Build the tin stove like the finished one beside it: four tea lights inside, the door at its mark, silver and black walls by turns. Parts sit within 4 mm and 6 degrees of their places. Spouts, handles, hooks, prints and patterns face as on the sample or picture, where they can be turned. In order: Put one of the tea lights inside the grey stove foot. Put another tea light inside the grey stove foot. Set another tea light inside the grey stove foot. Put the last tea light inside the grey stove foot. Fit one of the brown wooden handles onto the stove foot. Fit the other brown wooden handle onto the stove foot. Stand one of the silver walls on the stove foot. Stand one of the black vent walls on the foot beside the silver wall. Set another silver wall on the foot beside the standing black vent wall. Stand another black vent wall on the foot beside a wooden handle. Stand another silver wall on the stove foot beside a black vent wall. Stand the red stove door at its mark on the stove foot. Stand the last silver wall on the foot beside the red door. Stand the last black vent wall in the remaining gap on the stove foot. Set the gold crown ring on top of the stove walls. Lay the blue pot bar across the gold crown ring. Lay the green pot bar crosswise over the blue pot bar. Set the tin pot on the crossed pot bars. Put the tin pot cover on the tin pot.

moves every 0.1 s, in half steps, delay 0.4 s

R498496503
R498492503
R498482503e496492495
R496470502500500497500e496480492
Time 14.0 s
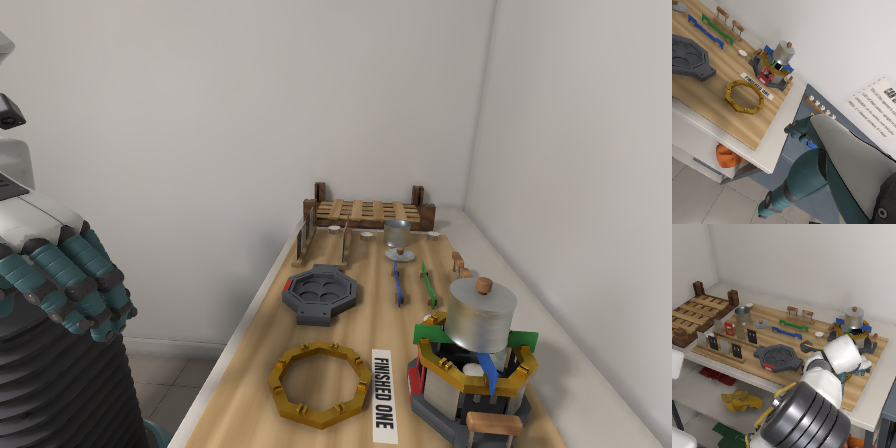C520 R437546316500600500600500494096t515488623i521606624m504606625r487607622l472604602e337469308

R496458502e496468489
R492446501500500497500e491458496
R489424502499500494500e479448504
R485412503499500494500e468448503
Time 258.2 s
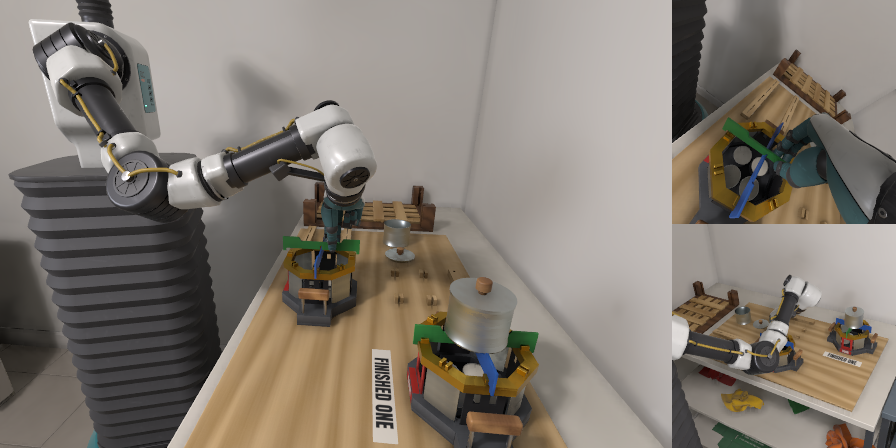C520 R499566401496600509502491600000t515540624i523553625m506552625r490543555l478542551e427533381

R499500502
R499504502
hold
hold
hold
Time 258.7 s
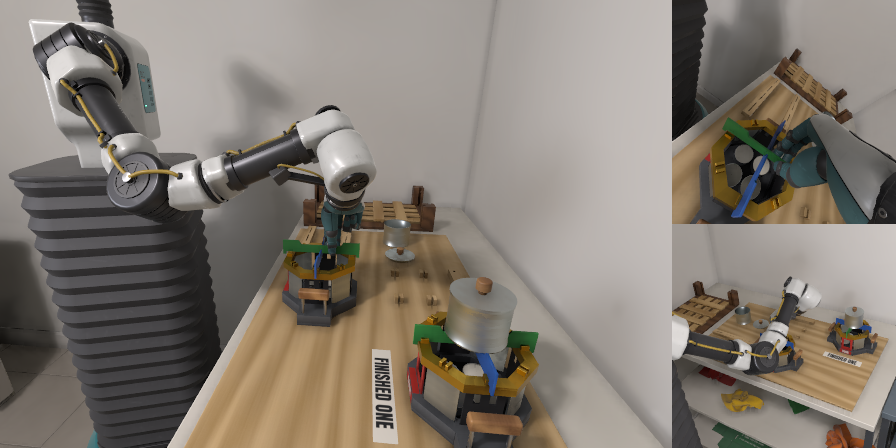C520 R499567401496600509502491600000t515540624i523553625m506552625r490543555l478542551e426534382

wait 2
R497500498
R495504496
R497504498
R497500500
hold
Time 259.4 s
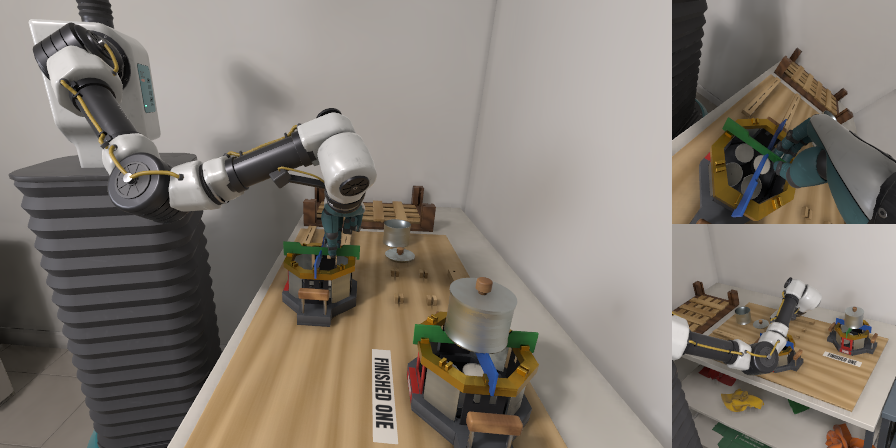C520 R499568400496600509502491600000t515540624i523553625m506552625r490543555l478542551e427534382

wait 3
R498496503
hold
hold
Rt499507498i500497499m500496499
Rt501500500i500499500m500499500
Rt500498500i500502500m500502500
Rt500496500i500504500m500504500
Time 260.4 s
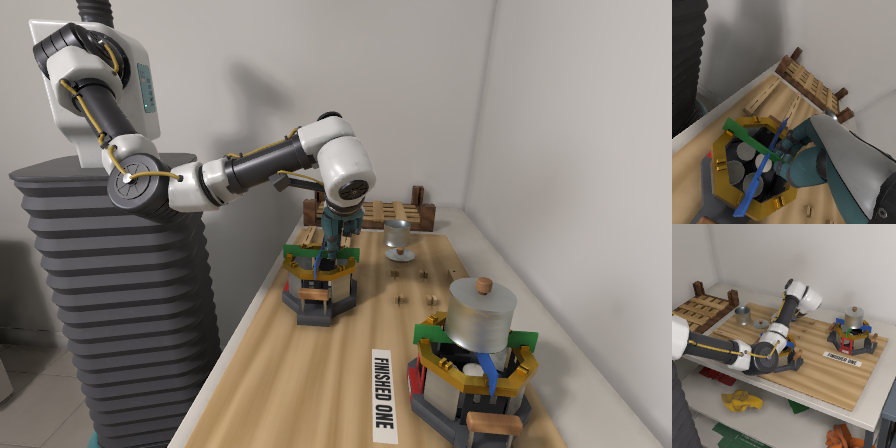C520 R499569400496600509502491600000t515539624i523554625m506552626r490543555l478542551e426534382

Rt500493499i500509500m500510499r500499502l500499501
Rt500494500i500506500r500498506l501497503
Rt500497500m500505500r500499504l500499504
Rr501497504l501499503
Rr500499505l501499505
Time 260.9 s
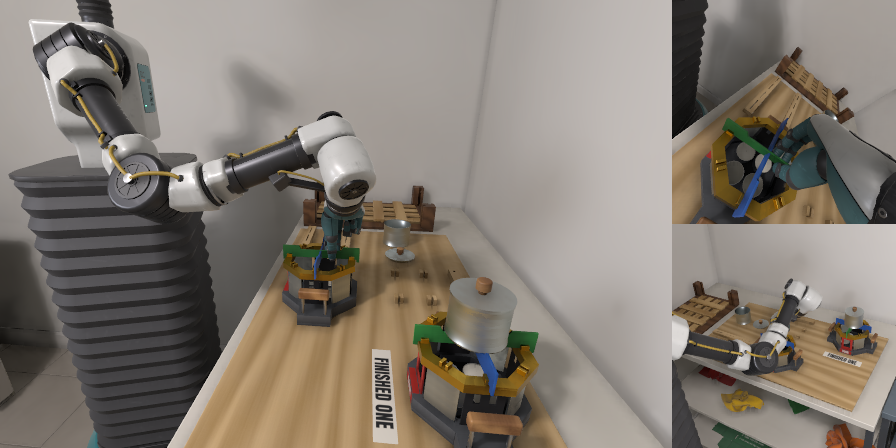C520 R499569400496600509502491600005t515536624i524557625m506555626r490543556l478542551e426534382

hold
Rr500501503l500500504
Rr500500502l500500502
R496488502r500500501
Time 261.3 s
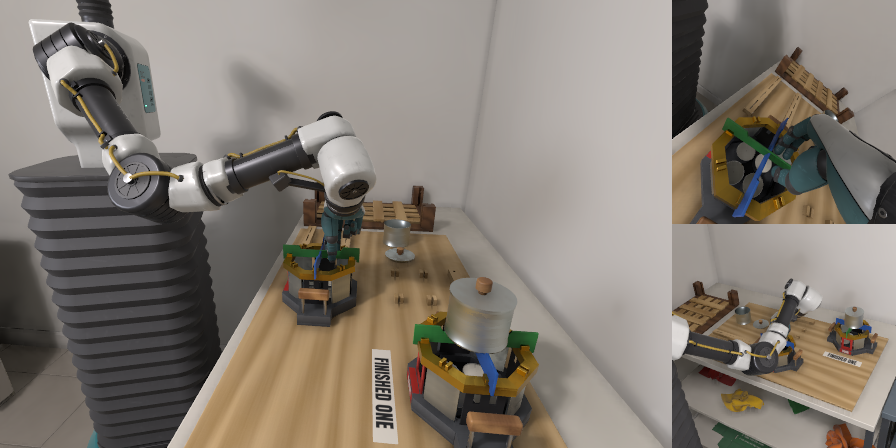C520 R499569400496599509502491600015t515532624i523561625m506562626r490540561l478540555e426534382

R496474502
R496462502
R499458502
R499466502
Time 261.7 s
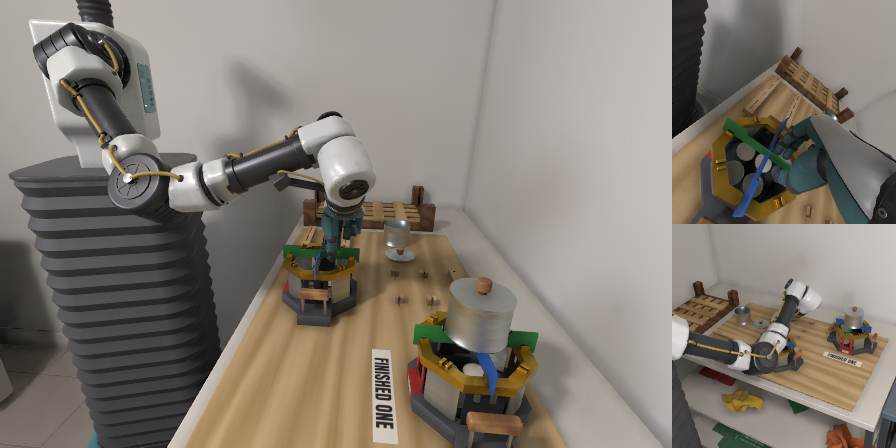C520 R499569400496599509502491600015t515532624i523561625m506562626r490540566l478539559e426534382

R499480502
hold
hold
R503488510498504499500t500494500i500506500m500506500
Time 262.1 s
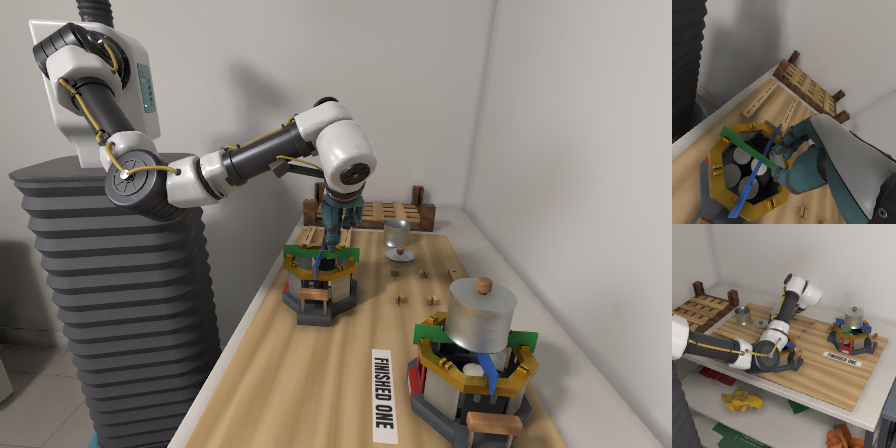C520 R499563400496600509502491600015t515532624i523561625m506562626r490540566l478539560e427532381

R510482523498508499500t500482500i500518500m500518500
R527482551498520499500t500471500i500525501m500526500
R541490574497532500500t500470500i500531500m500529500
R551496589497538500500t500479499m500520499
R554498594496540499500t500490499m500511499
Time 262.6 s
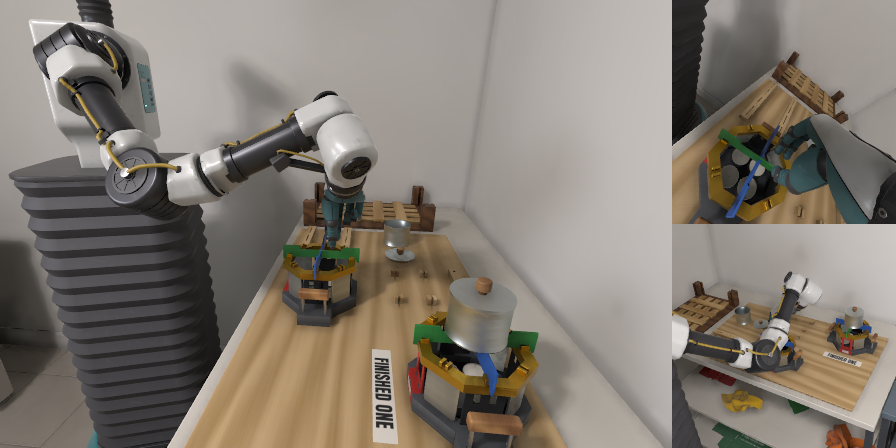C520 R500561401496600509504492600022t515529624i523565625m506566626r490540566l478539560e428532381

R556496595496542499500
R554494594496542499500
R553496593496542499500
R553498593496540499500
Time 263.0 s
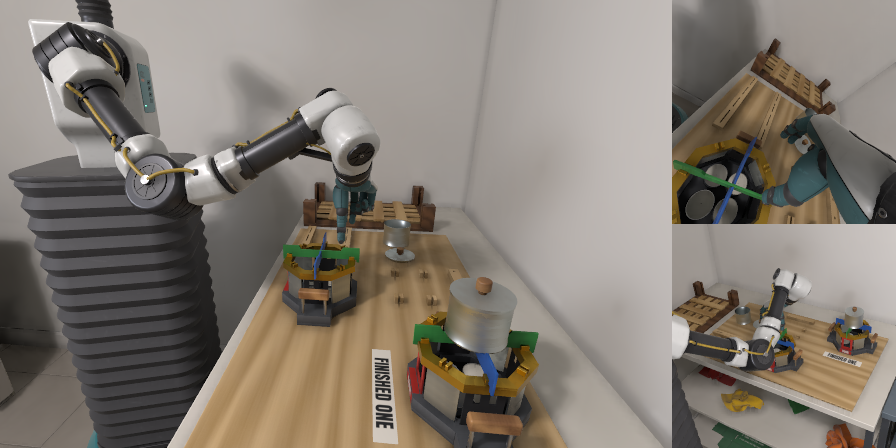C520 R507560412497600508521493598083t515498625i524597626m507596626r490540566l478539560e431535389

R554498594496540499500
R554496594496540499500
R554496594496542499500
R554496594496542499500
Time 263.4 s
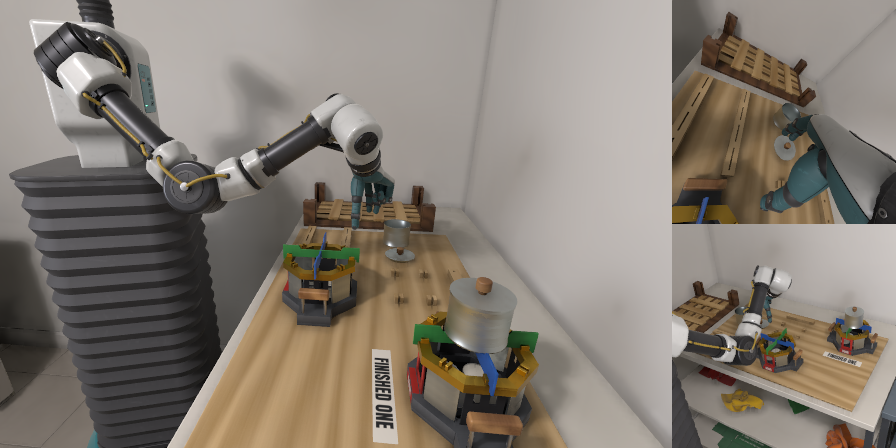C520 R518560430499600506547496588090t515495624i524599625m507599625r490540566l478539560e436539407

R555496592496542499500
R554498591496540499500
R550506583496538499500
R541518571496534499500
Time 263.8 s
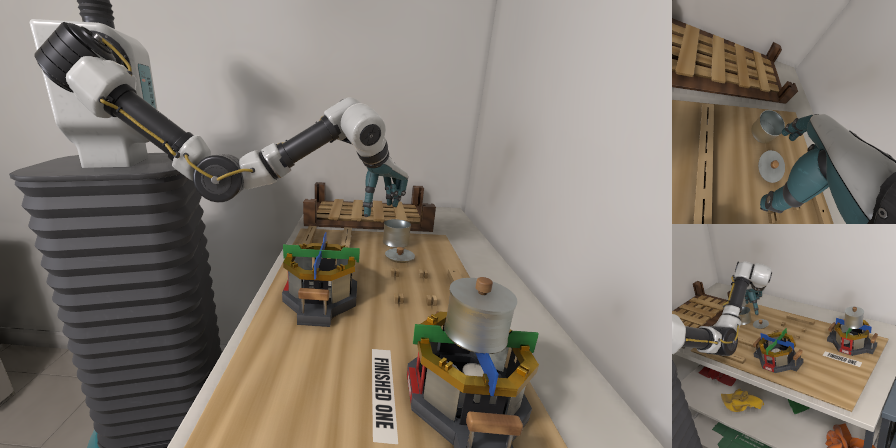C520 R529560448499600504569498572090t515495624i524599625m507599625r490540566l478539560e440538428

R525546547496522499500
R510572523
R501576506
R498558499
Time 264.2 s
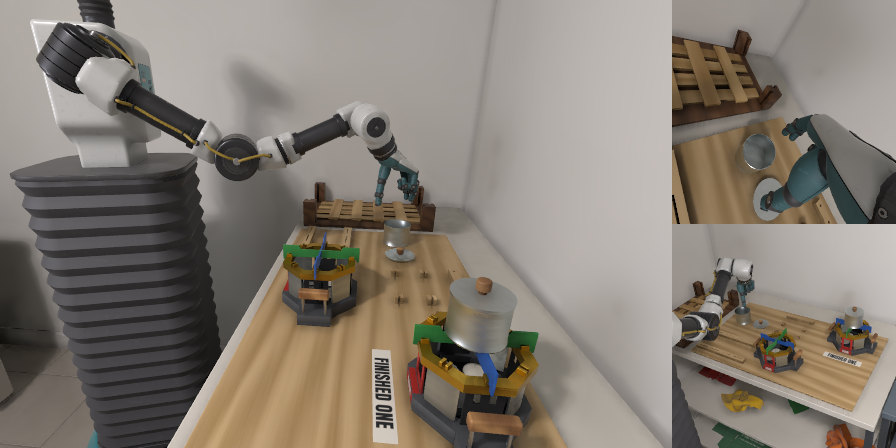C520 R541560467499600501588500548090t515495624i524599625m507599625r490540566l478539560e444527448

R497530500
hold
hold
hold
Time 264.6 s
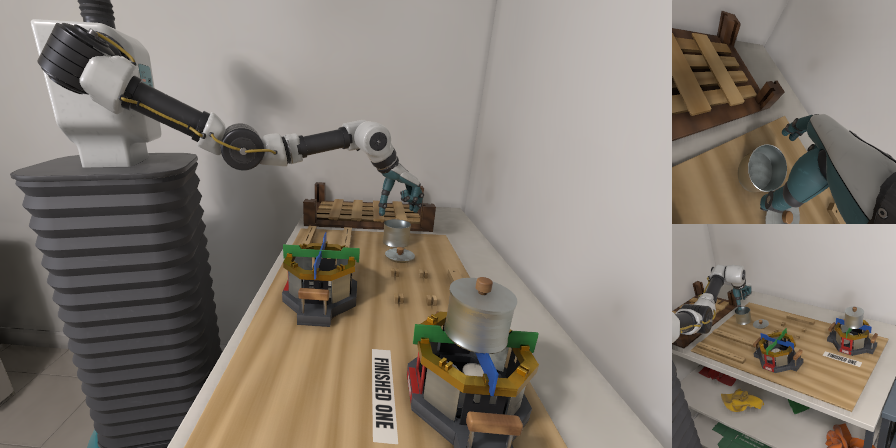C520 R544573472499600500591501542090t515495624i524599625m507599625r490540566l478539560e444526450

hold
R497512500
R498524499
R496532499
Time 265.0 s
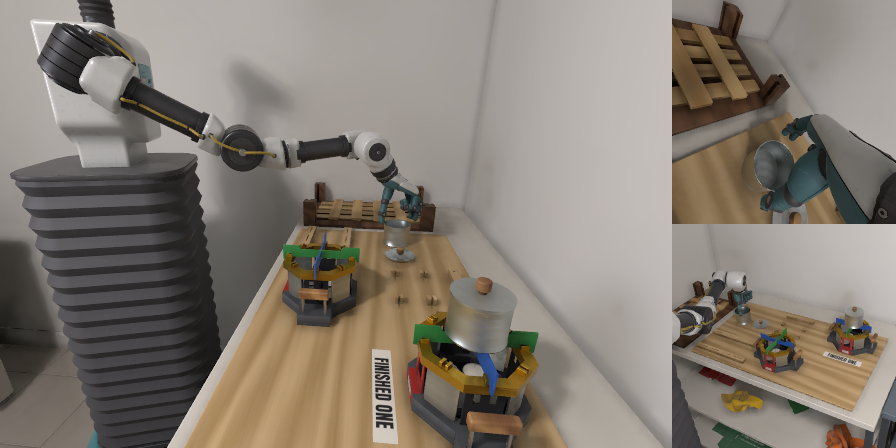C520 R544576472500600500591500542090t515495624i524599625m507599625r490540566l478539560e444526450

R497528500
R496518502
R497504500
R497496500
hold
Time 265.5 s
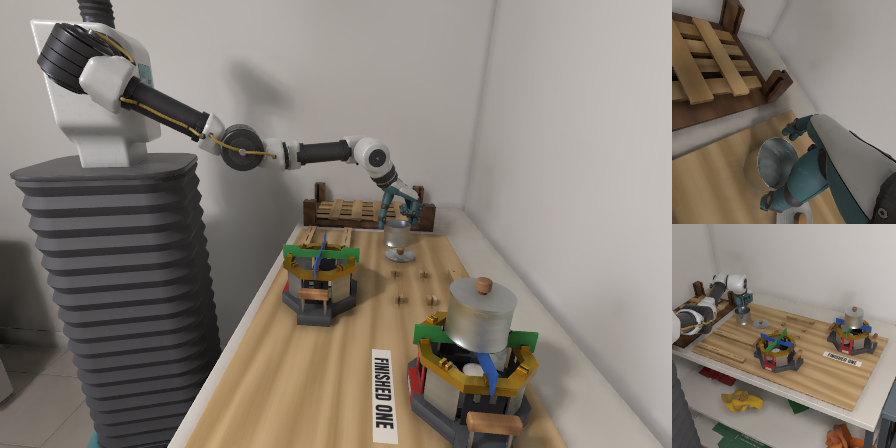C520 R544580471500600500591500542090t515495624i524599625m507599625r490540566l478539560e445526449

hold
Rt500507500i500495500m500494500
hold
Rt500506500i500496500m500495500
Rt500506500i500496500m500495500
Rt500507500i500496500m500495500
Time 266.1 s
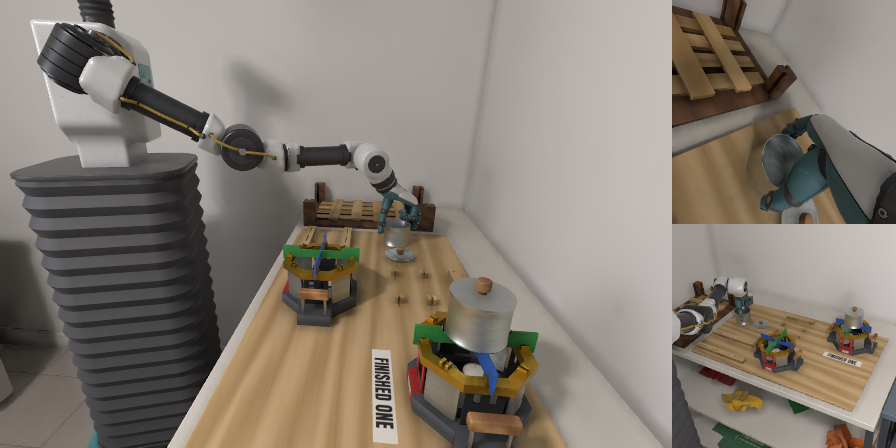C520 R544583471500600500591500542089t515495624i524599625m507599625r490540566l478539560e445525449

Rt500506500i500496500m500495500
Rt500501500i500496500m500499500
Rt500504500i500499500m500498500
Rt500510500i500497500m500496500r500501498l500500498
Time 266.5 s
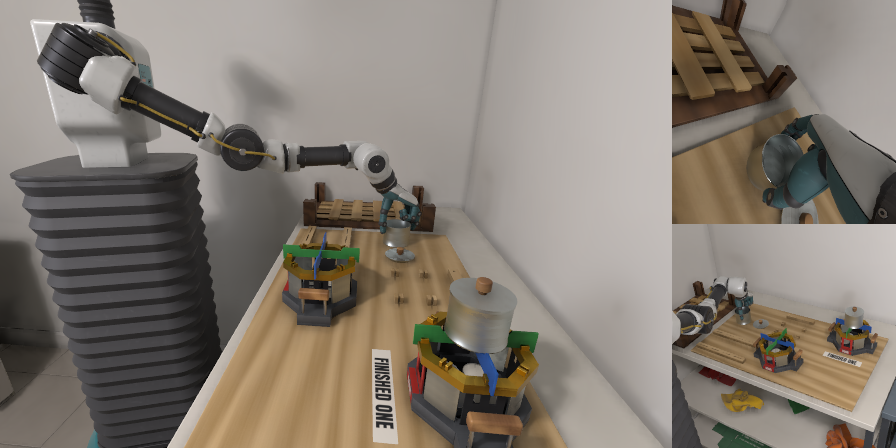C520 R544583471500600500591500542075t515503624i523593626m506593625r490540566l478539560e445525449

Rt501516500i500495501m500493500r500500497l501500497
Rt501516500i500493501m500492500r500500497
Rt501516499i499492500m500491499r500500497l501501497
Rr500500497
Rr500500497l501501498
Rr500500497l500500498
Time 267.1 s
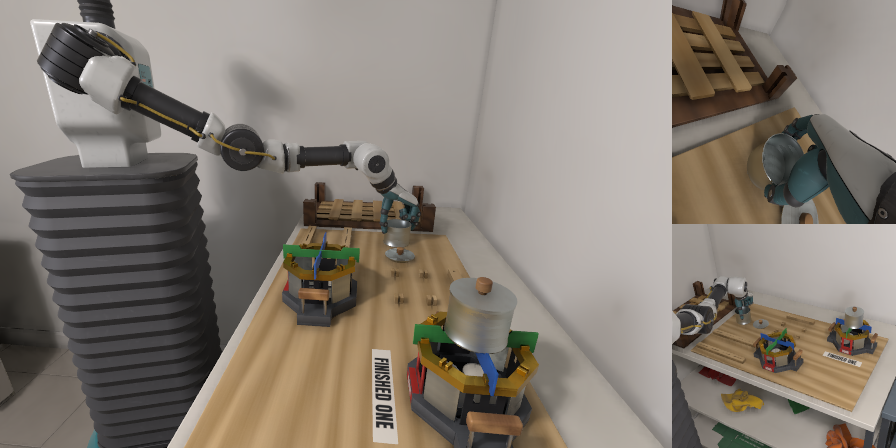C520 R544583471500600500591500542068t515507624i524591626m506590625r490540564l479539557e445525449

hold
Rr500501497l500500498
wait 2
Rt500516499r500501499l500501499
R496484502
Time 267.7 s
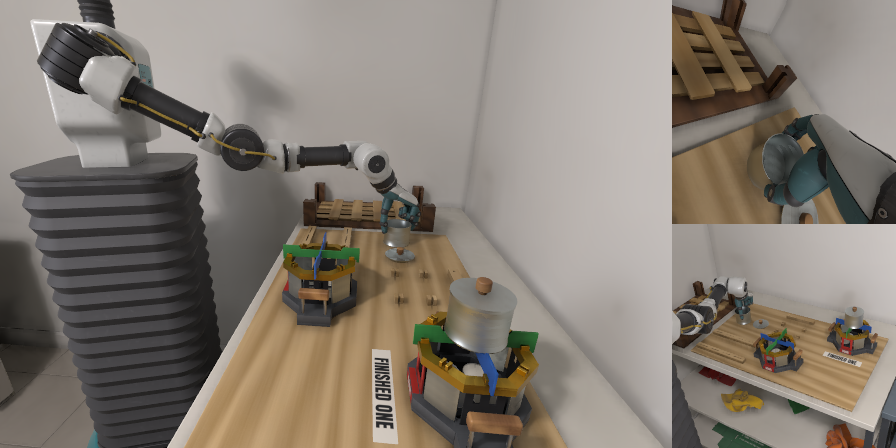C520 R544583471500600500591500542068t515507624i524590625m506590625r490540559l479540553e445525449

R496464502
R497434500r499501499l500501499
R497408500
R488394489500498500500
R473400467500494500500
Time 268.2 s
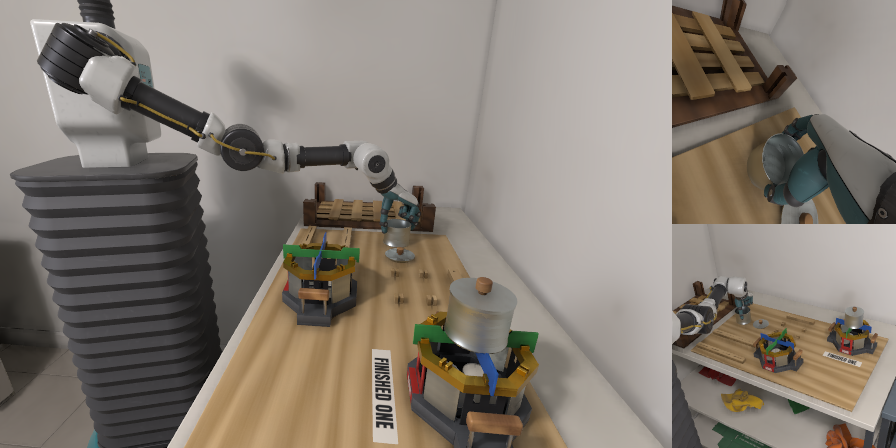C520 R544582471500600500591500542068t515507624i524590625m506590625r490542557l478541552e444526449

R455424440500488500500
R441450420500482500500
R433474409500478500500
R430484404499478502500
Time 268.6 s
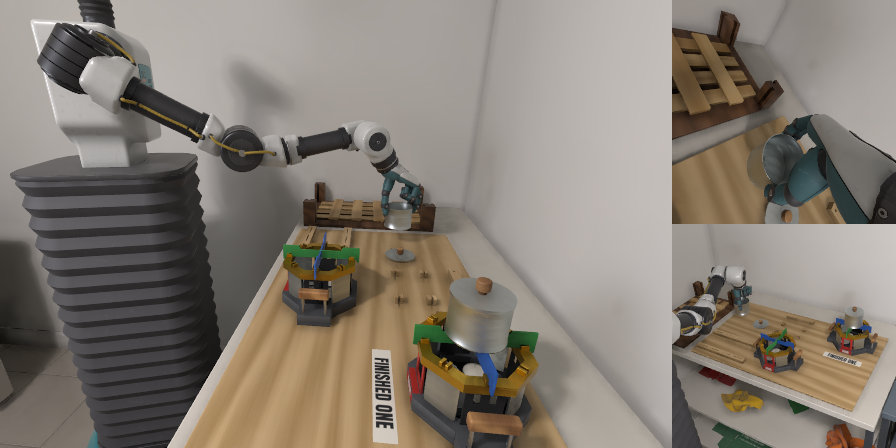C520 R544567471500600500591500542068t515507624i524590625m506590625r490542556l478542551e444526450

R428488403499478502500
R427488404500478503500
R429488405500478503500
R430488404500480503500
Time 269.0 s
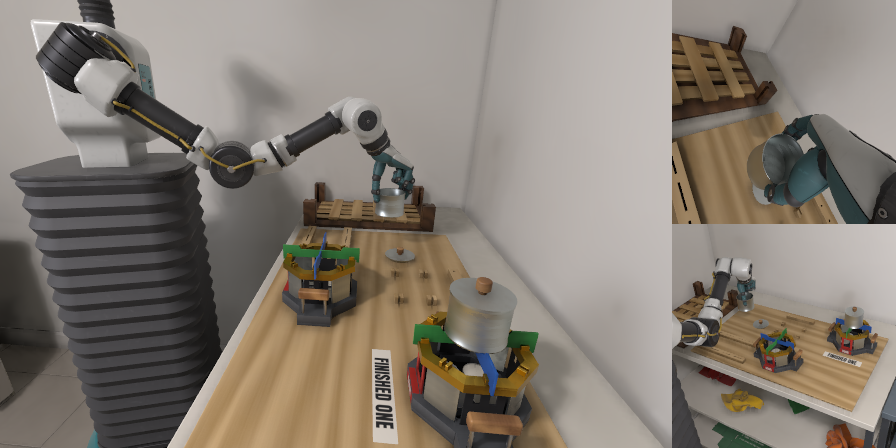C520 R532556455501600500585499553068t515507624i524590625m506590625r490542556l478542551e438538437

R429488401500480500500
R430488404500480500500
R430488404500478500500
R430488404500480503500
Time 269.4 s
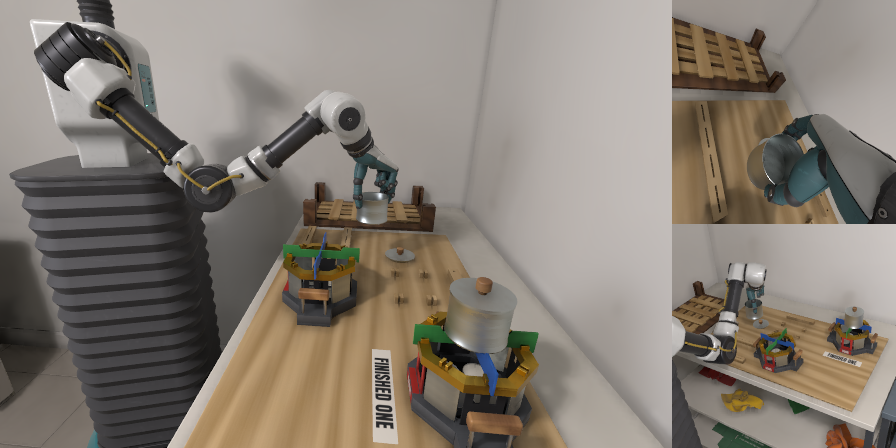C520 R520554438500600500578500563068t515507624i524590625m506590625r490542556l478542551e434544422

R432486408500480503500
R436486416502482501500
R450496437502484501500
R469512459
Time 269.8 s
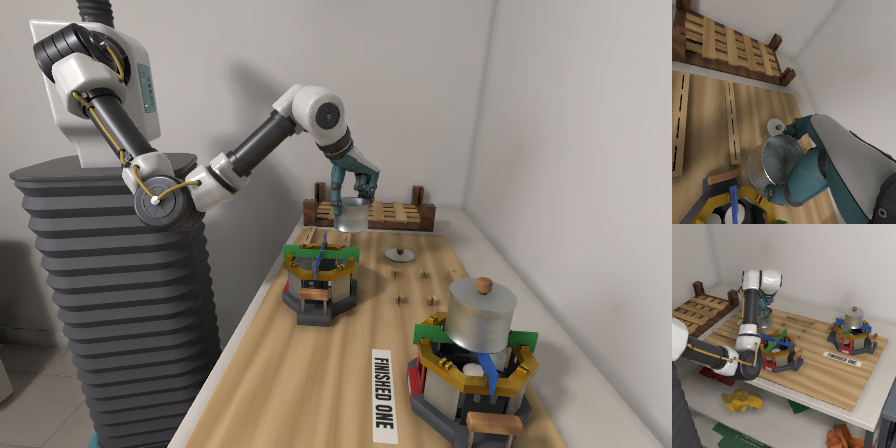C520 R505552417501600499567500574068t515507624i524590625m506590625r490542556l478542551e420542385

R486518482
R495512494
hold
hold
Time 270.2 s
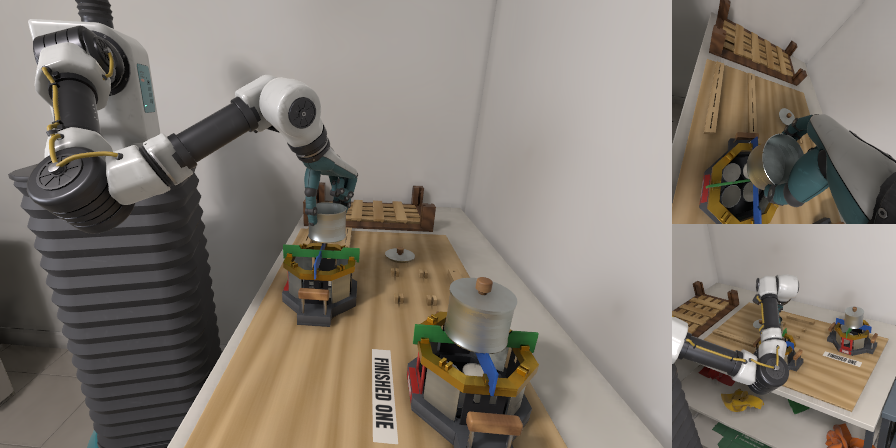C520 R495551403500600499559500581068t515507624i524590625m506590625r490542556l478542551e410528364

hold
hold
hold
R500498503
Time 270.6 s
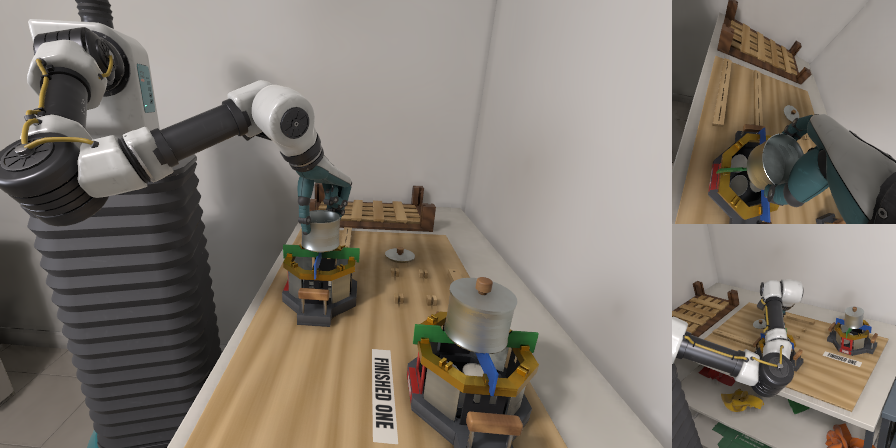C520 R493554400500600500558500582068t515507624i524590625m506590625r490542556l478542551e407525360

hold
hold
R500496503
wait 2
R497510500498498499500
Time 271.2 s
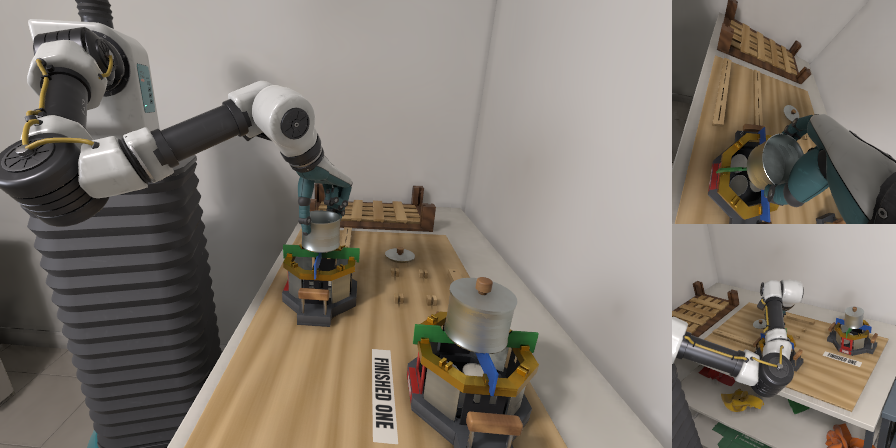C520 R493554400500600500558500582068t515507624i524590625m506590625r490542556l478542551e407525361

R496520499497498498500
R494518501
hold
hold
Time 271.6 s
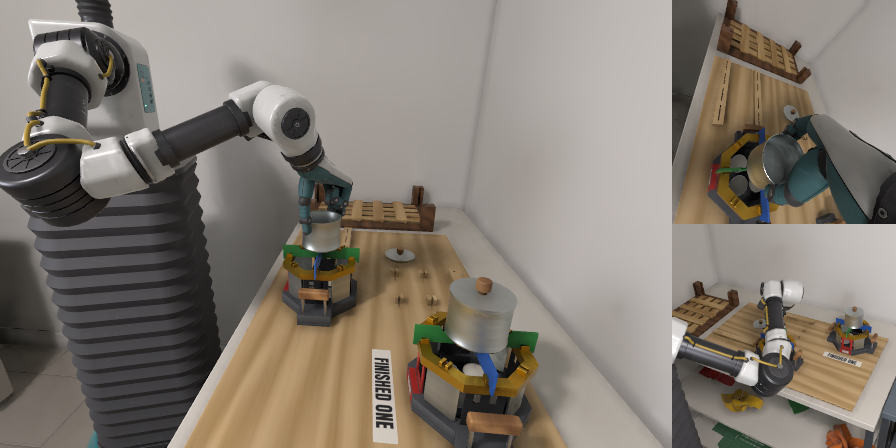C520 R494554400500600500558500582068t515507624i524590625m506590625r490542556l478542551e407526361

hold
Rt500512500i500494501m500494500
Rt500504500i500498500m500498500
Rt500499500i500501500m500501500
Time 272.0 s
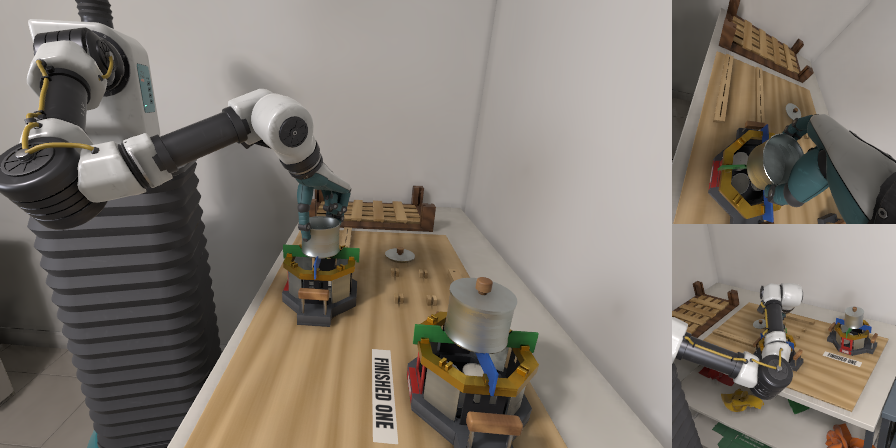C520 R493557400501600499557501582068t515507624i523590625m506590625r490542556l478542551e406527361

Rt500497500i500503500m500503500
Rt500495500i500505500m500505500
Rt500491500i500507500m500508500r500500503l500498504
Rt500493500i500503500m500504500r500499504l500499503
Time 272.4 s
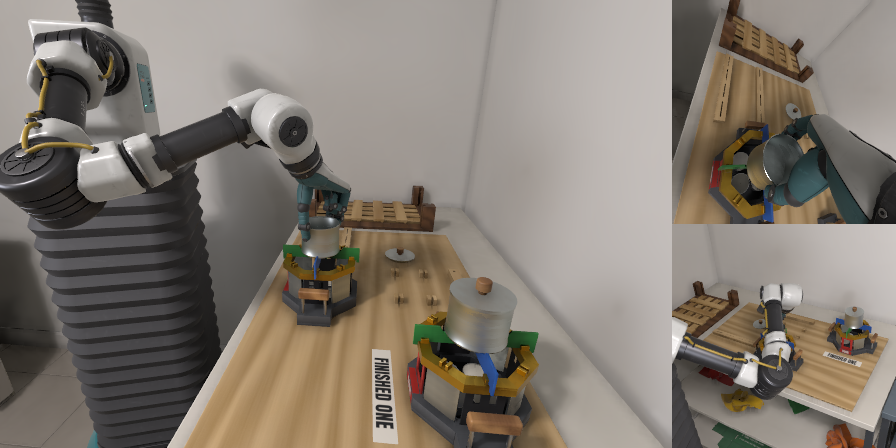C520 R493557400501600499557501582069t515506624i524590625m506590625r490542556l478542551e406526361

Rm500501500r500498507l501498506
Rr500500504l501500503
Rr500500504l500500503
Rl500500502
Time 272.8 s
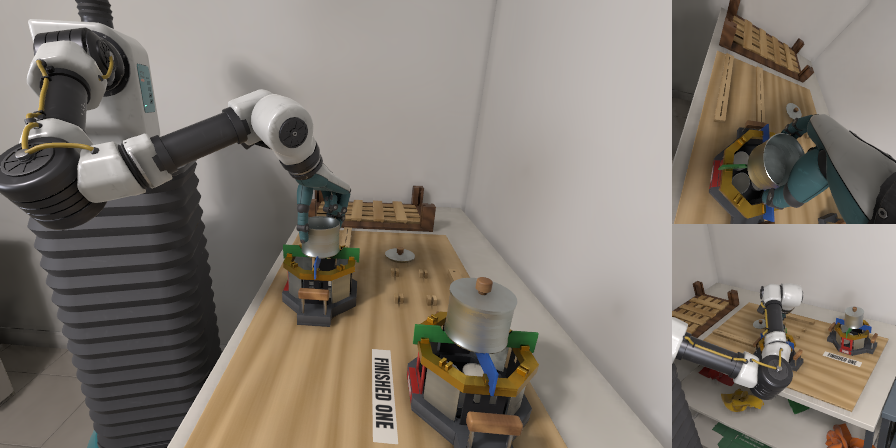C520 R493557400501600499557501582083t515499624i524597625m506597625r490542558l478541553e406527361

Rr500500502
R500494503r500500502
R500482503l501500501
R499466502r500499501
R499458502
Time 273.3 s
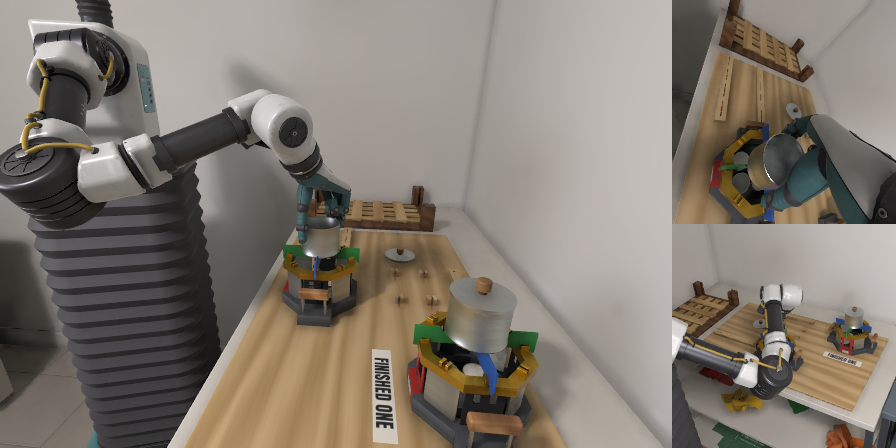C520 R493557400501600499557501582085t515497624i524597625m506597625r490541564l478540558e406527361

R499460502
R499474502l500499501
hold
hold
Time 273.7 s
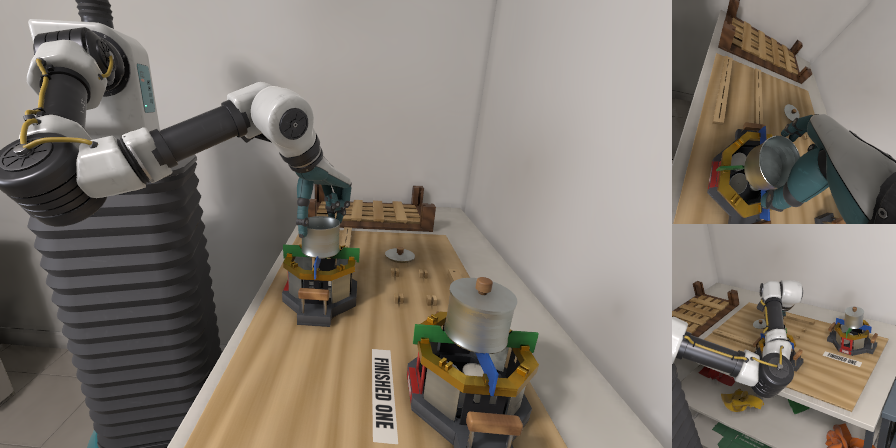C520 R493552400501600499557501582085t515497624i524597625m506597625r490540566l479540559e406524360

hold
R513492515500504500500t500512500i500488500m500488500
R528488529500510500500
R551490552500516500500t500512500i500489500m500488500
R566494565500520500500t500511500i500489500m500488500
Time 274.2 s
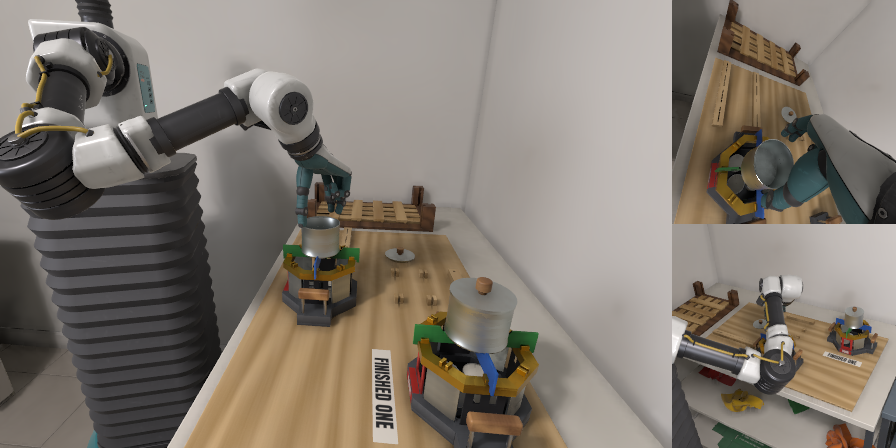C520 R493550400501600499557501582085t515497624i524597625m506597625r490540566l478539560e407522359

R579496581500524500500t500511500i500488500m500488500
R586496585500526500500t500510500i500494500m500495500
R587498587500528500500t500502500i500495500m500496500
R586498585500528500500t500503500
